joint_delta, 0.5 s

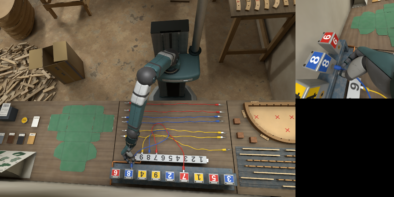R joints 24 46 94 1 92, 703 -250 151, 72 34 -61, 1 -88 -48, 5, tips 15 32 124, 16 61 125, 6 44 72. Torso joints 700. Base. Camera 755 30 1388, -37 -14 -92, -5 99 -14

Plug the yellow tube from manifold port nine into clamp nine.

R507379619497480507t500495500i499505501m500500501 B500500500
